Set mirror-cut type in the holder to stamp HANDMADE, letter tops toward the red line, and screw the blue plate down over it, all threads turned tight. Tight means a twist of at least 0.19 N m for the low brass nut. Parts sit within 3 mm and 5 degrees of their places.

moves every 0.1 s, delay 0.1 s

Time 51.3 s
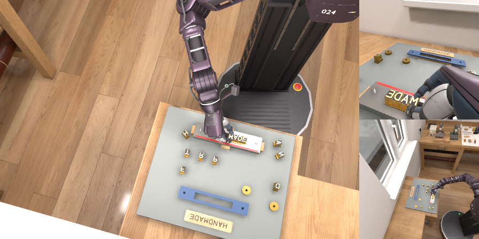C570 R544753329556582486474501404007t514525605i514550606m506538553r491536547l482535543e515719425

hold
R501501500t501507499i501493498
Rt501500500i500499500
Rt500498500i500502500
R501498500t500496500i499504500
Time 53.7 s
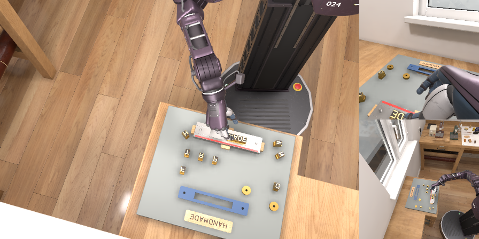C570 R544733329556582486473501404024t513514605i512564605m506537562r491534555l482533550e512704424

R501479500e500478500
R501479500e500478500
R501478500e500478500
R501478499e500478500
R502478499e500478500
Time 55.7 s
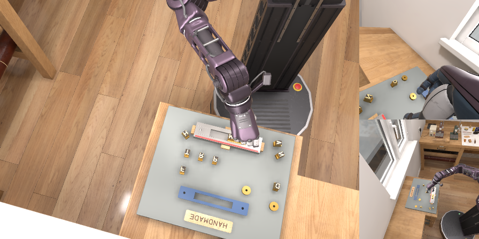C570 R556716316518598506528501404023t513514605i512564605m506537562r491534555l482533550e512683393

R529529475488466523500
R529540476485466521500
R529547477482466519500
R528548477480467517500
R527548478477467515500
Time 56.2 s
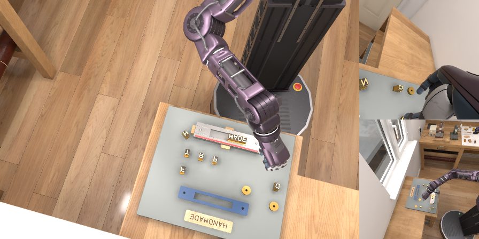C570 R569733303484597482576501435023t513514605i512564605m506537562r491534555l482533550e524690381

R525547479477468512500
R520538484481474508500
R513525489487483504500
R506513495493491502500
hold
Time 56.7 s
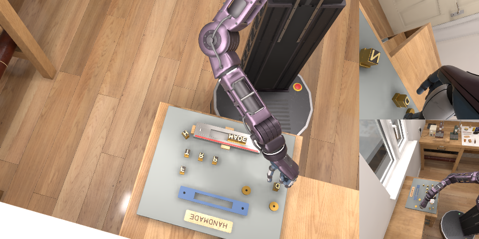C570 R578751294485584448596500473023t513514605i512564605m506537562r491534555l482533550e531692376

R501500500499500500500
hold
hold
hold
R502503500t499505500i500495500
R502506500499501500500
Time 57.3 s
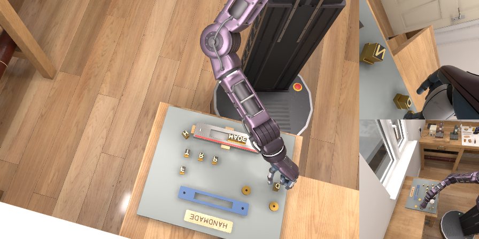C570 R578752293485583447597500474023t513515605i512564605m506537562r491534555l482533550e532693376

R502509500t500506500i500495500
R501509500t500505500i500495500
R501507500t500505500i500495500
R502504500t500505500i500494500
Rt500505500i500494500
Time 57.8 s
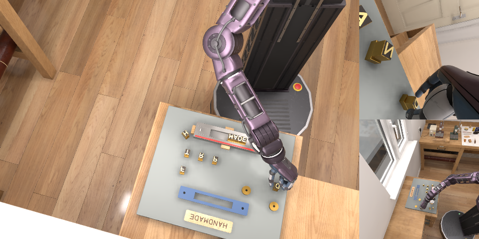C570 R579756293485583446596500473011t512523605i513556605m506537562r491534555l482533550e534694375

Rt500506500i501494500
Rt500506500i501494500
Rt500502500i500496500
Rt501506498i501494498
Rt501511496i502490496m500500497r500500498l501500498
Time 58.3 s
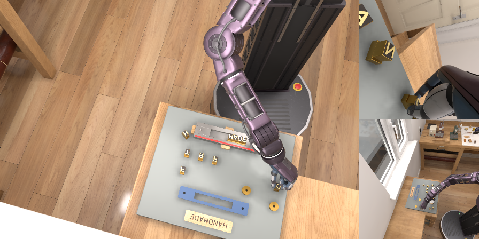C570 R579756293485583446596500473004t512527606i513550606m506537562r491534555l482533550e534694375

R500497501t501514495i502488495
R500493501r500500498
R501487501t501512496m500500497r500500498l501500498
R501483501500501500500r500500498
R498481502500507500500m500500497r500500498l500500498
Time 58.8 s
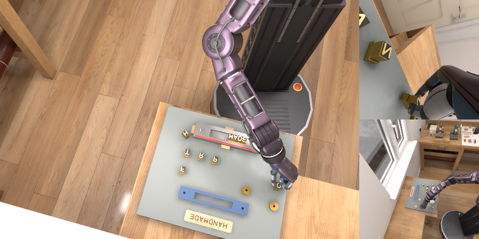C570 R579753293485583446596500473003t513528605i513550605m506537558r491534552l483533547e532693376

R494482503500514500500
R489485505500525500500m500500497r500500498l500500498
R483490505500534500500
R479495506500540501500
R478498506500541501500m500501498r500501498l500501498
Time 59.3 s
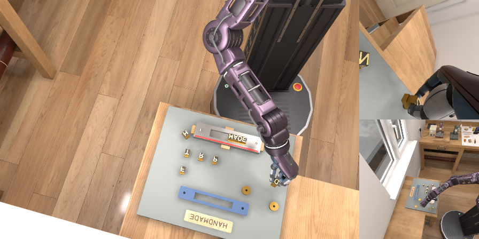C570 R571746295464583458576500435003t513528605i513550605m506537554r492534550l482533545e539702387

R478502506500541501500
R478506506500541501500
R479512507500541501500
R481516506500538501500r500501499l500501500e529504492
R485518504500530501500e514498487
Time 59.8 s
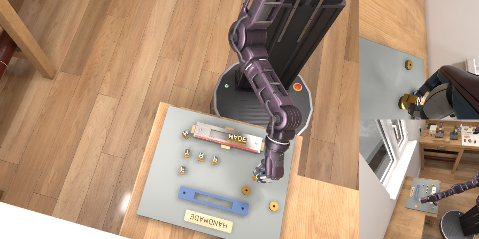C570 R560749299447584487524500403003t513528605i513550605m506538553r492535548l482534543e557710390

R489517502500521501500e507497487
R495514502500511501500
R500509501
hold
hold
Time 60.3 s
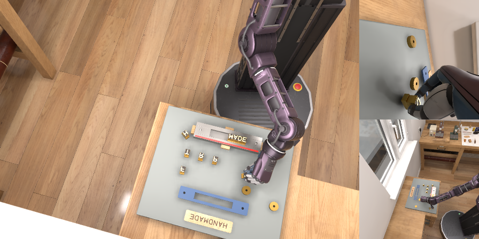C570 R556756300444583501499500400003t513528605i513550605m506538553r492535547l482535543e560709386

hold
R501501500t501509497i501491497
Rt500503499i500497499
Rt500499500i500501500
R501497501t500497500i499503500
R501490501t500495500i499505500
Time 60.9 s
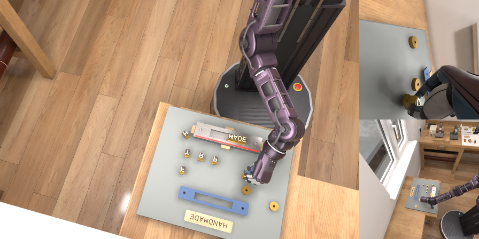C570 R556756300444583501499500400006t512526605i513551606m506538553r492535547l482535543e560709386

R500483501500499499500t501486500i500514500m500498503r500500501l500500501
R500485501500493498500t500489500i500512500m500499503r500499505l501498505
R500493502500486497500t500494500i500507500m499499507r500500504l500499503
R500498502501475496500r500500502l501498503
R499499502501466494500m500500505r500500502l501499502
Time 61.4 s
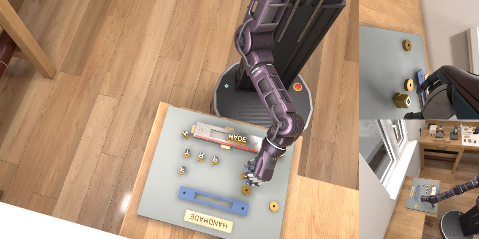C570 R556751300447584494511500401023t513514605i513564606m505536558r492535551l482534547e552709390

R499499502502461493500m500500503l501499502
R499499502503459493500
R499499502504459493500r500500502l500500501
R499499502505459493500l500500501
R496499501506461494500e462457474
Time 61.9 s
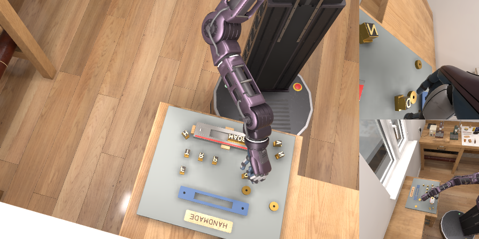C570 R557751300468590470570501429023t513515605i512564606m505536562r492535554l482532549e526695388

R494499500507463496500r500499501e480468474
R496498500507463497500e498482475
R499498499507462497500e510491472
R501497499505467497500
R501498499504476498500
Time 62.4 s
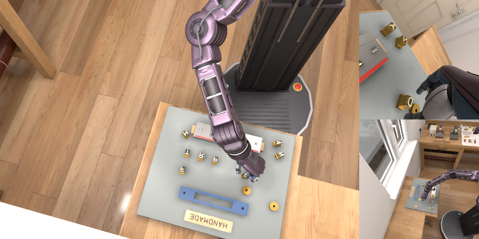C570 R555751301494595468599501484023t513515605i512564606m505536562r492534555l482532550e524686375

R501499500503487499500
R501499501
hold
hold
hold
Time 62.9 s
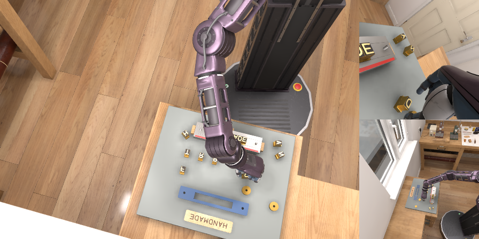C570 R556751300501596471600500501023t513515605i512564606m505536562r492534555l482532550e527685371

hold
R502504501t500504500i500495500
R503508501t500506500i500494500
R503510502500499500500i500493500
R502509501t500505500i500493500
R501507501t500505500i500493500
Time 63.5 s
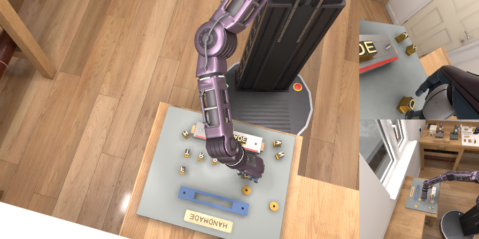C570 R556754301501596471600500501015t513520605i513558606m505536562r492534555l482532550e529686371

R501505500t500505500i501493500
Rt500505500i501493500
Rt500501500i501494500
Rt500505499i500494498
Rt501510497i501490496m500500498r500500498l500501499
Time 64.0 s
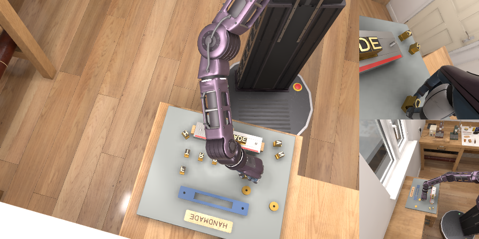C570 R556756301501596471600500502008t513523605i513550607m505536562r492534555l482532550e530687370

R500497501t501515496i502488495m500500497l501500498
R501492501r500500497l501500498
R501485501t501513496m500500497l501500498
R501481501499501500500r500500498l500500498
R499478504500507500500m500500497r500500498l500500498
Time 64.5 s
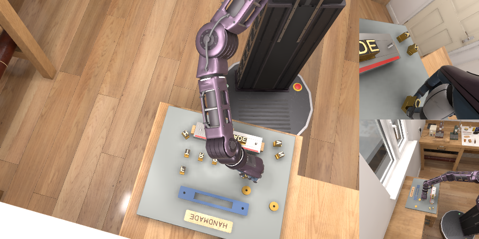C570 R556751301501596471600500501006t513525605i513550606m505537558r492534552l483533547e527685372

R497479509500514499500
R494484515501525498500m500500497r500500498l500500498
R491489521500533497500
R490494523500538496500m500500498r500500498l500501499
R491497524500539495500
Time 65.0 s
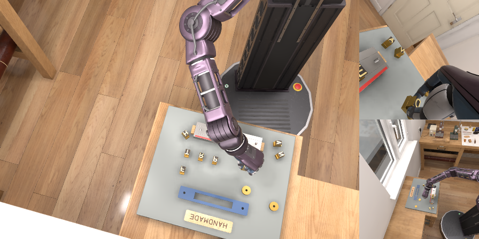C570 R553745307492596473594498465006t513525605i513550606m505537555r492534549l482533544e514682386

R493499523499539495500m500501498r500501499l500501499
R493499523498539496500
R492500522498539496500
R490501522498540497500r499501499l500501499
R489502522498540497500
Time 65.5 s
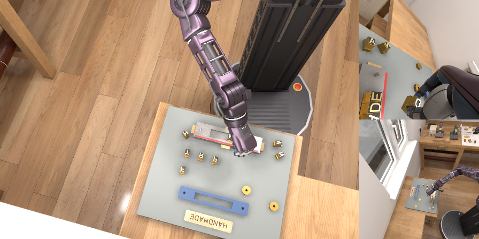C570 R548744318484596479553491416007t513525605i513550606m505538553r492534548l482534543e515690406

R488502522497541498500
R488503522497541499500
R489504521498539500500
R492504517499530500500
R495503512499521500500
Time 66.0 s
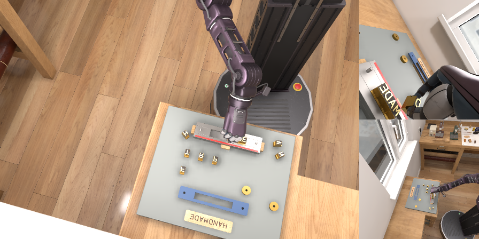C570 R542745329476596488490485402007t513525605i513550606m505538553r491535547l482535543e535705422

R498502506500511500500
hold
hold
hold
R501500500
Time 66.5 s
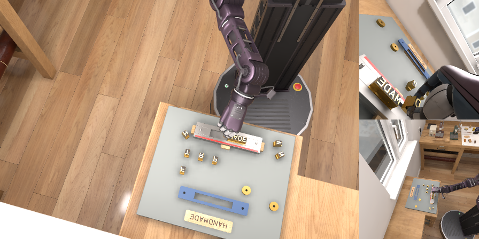C570 R541746331475596491476484404007t513525605i513550606m505538553r491535547l482535543e539707423

R501501500500501501500
R501505500499502500500
R501510499498502499500
R501511500
R501510500
R501507500
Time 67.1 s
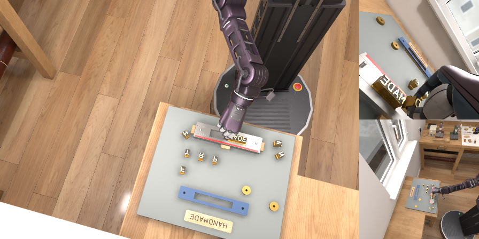C570 R541749331475596489474483405007t513525605i513550606m505538553r491535547l482535543e541707424

R501505500
R501503500502500500500t503512496r500501499
R501502500504500499500
R500501499507500498500
R500502498510500498500
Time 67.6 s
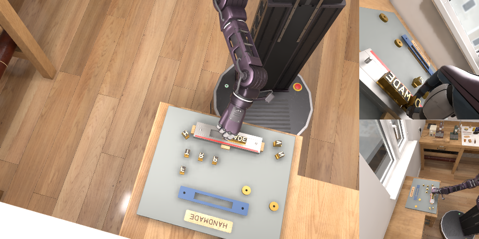C570 R541751331476597493474486404007t514525604i513550606m505538553r491536547l482535542e541708422

R501504497510500498500
R501504497507500498500t500511497i502487495
R502503498504500500500
R502502499
R503501499501500502500
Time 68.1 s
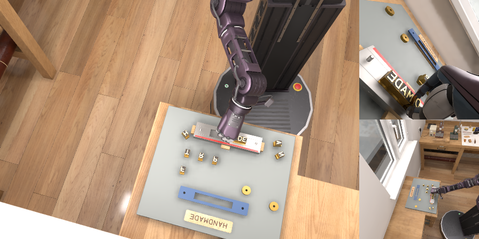C570 R541753330478597504474498403007t514524604i513550605m505538553r491536547l482535542e540708417

R503500499501500502500
R503499499500500502500
hold
R501500500
R501500500
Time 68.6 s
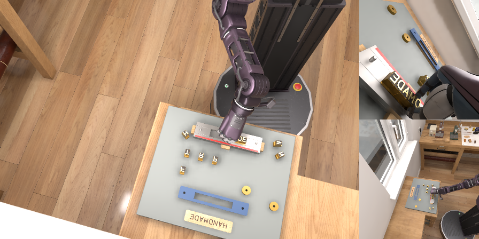C570 R541753330476597505474498403007t513524604i513550605m505538553r491536547l482535542e541708416

hold
R501500500t501506498i501494498
R501501500t499500500i500499500
Rt500498500i500502500
R501499500t500496500i499504500
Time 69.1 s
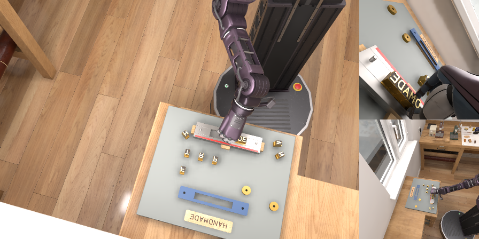C570 R541754330476597505474498403009t512523604i513551606m505538553r491536547l482535542e541708416

R501498500t501490500i500512499m500500502r500500501l500500501
R501496500t501490500i500513500m500497504r500498505l500499502
R501494500t500495500i500509500m500500504r500499504l500498505
R501491500i500503500m500500505r500498504l500499503
R503489499500496500500m500500505r500499504
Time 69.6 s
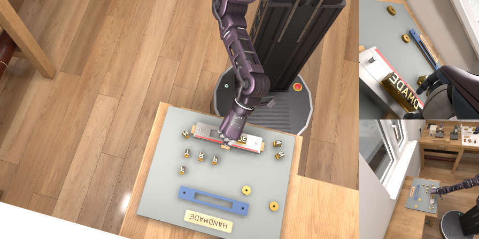C570 R541752330476597505474498403024t513514604i513564605m505536557r492534551l482533546e541708416

R507488498500490501500m500500505r500500504l501500501
R514490496501480501500
R521492494501469501500l500500501
R526495493500461500500l500500501
R528498492500458500500l500500501
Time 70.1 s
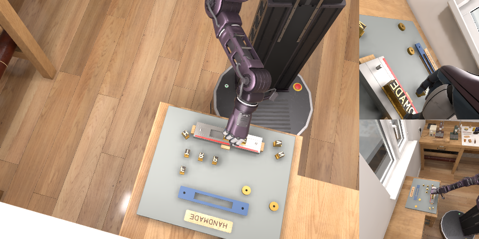C570 R547747328474596498505499400024t513514604i513564605m505537562r492534555l482533548e531703415

R528499492500457500500l500500501
R527500492500457501500l500500501
R527500492500458500500l500500501
R526500492500458500500
R526500492500458500500l501500501
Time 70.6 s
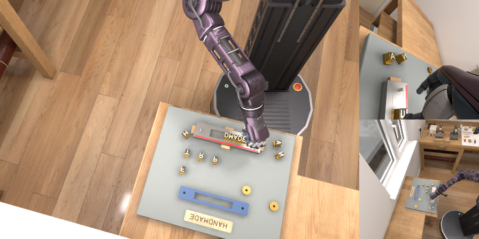C570 R561747324481596481570500428024t513514604i513564605m505537562r492534555l482533549e517691401

R526501492499458500500
R526503491499458500500
R526505490499457500500e512496462
R526506490500458500500
R527507491500458499500
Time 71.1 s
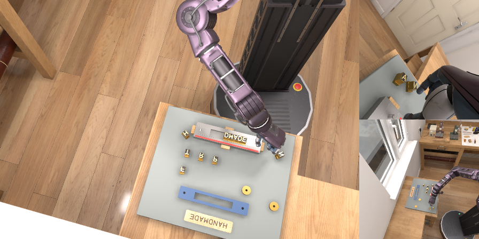C570 R575749319499596471600501499024t513514604i513564605m505537562r492534555l482533550e519686383

R524505492499464499500
R518504495499473499500
R511502497499483500500
hold
hold
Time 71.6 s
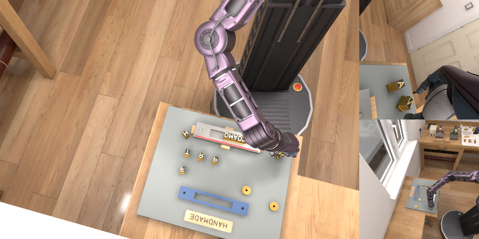C570 R583751317512595473592500538024t513514604i513564605m505537562r492534555l482533550e528688373

hold
hold
R502504501t500505500i500495500
R503508501500499501500
R503510502t500505500i500495500
R502509501t500504500i500495500
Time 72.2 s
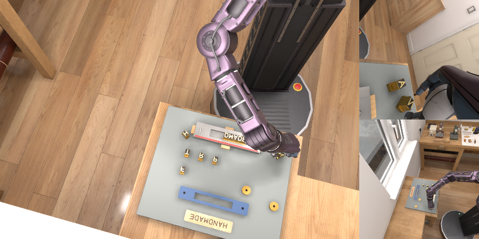C570 R583753317511596473592500539018t513518604i513560605m505537562r492534555l482533550e530689372

R501508501t500504500i500495500
R501505501t500504500i500495500
Rt500504500i500495500
R501500500t499504500i500495500
Rt499505500i500495500
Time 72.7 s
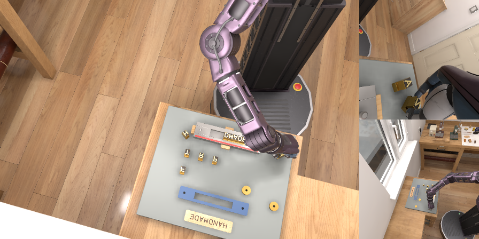C570 R583756317511596473592500539009t513523605i513553605m505537562r492534555l482533550e531690373

R501499500t500501500i500498500
R501496501t501505498i501494498m500500499
R501492501t502510497i502490496m500500497r500500498l500500498
R501486500t501513496i502488496
R499481500500501500500i502489496m500500497r500500498
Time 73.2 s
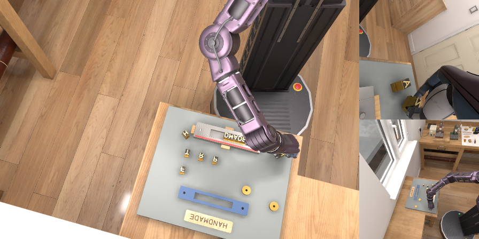C570 R583754317511596473592500539007t513524604i513550605m505537560r492534554l482533549e530689373

R495479502501507499500m500500497r500500498l501500498
R491480504501514499500r500500498
R483484508502526498500m500500497r500500498l500500498
R476488509501535497500
R473494511501540497500m500500498r500500498l500500498
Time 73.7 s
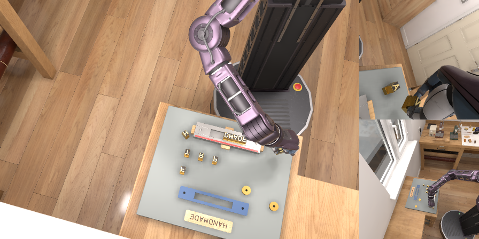C570 R578745319506596472599498515006t513525604i514550605m505537556r492534551l482533546e519685381

R473497510501541497500m500500498r500500498
R473499511501542496500
R473500510500542496500t502512496m500501498r500501498l500501499
R474500510499542496500
R473500509499542497500
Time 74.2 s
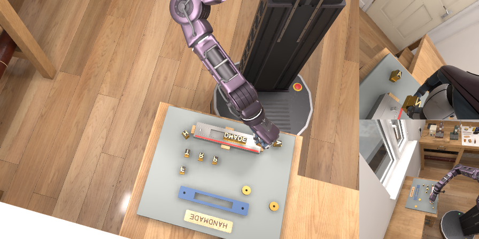C570 R563744324492596474585493449007t513525604i514551605m506538553r492534549l482534544e511684400

R472500510499543497500
R472501509499542498500t501512497r500501499l500501499e529533545
R471502509498543498500e539536542
R470503509498543499500e545535535
R471504510498542499500e548531526
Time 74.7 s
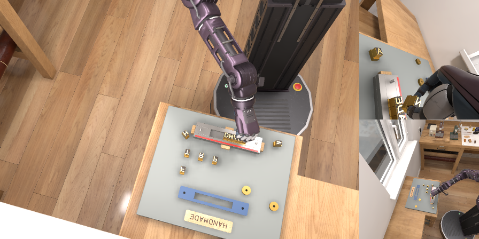C570 R549744328482596481531487406007t513525604i514551605m506538553r492536547l482535543e525698420

R473504510498541500500e549528517
R479504508499533500500e541521509
R486503505499522500500
R494502502500512500500
hold
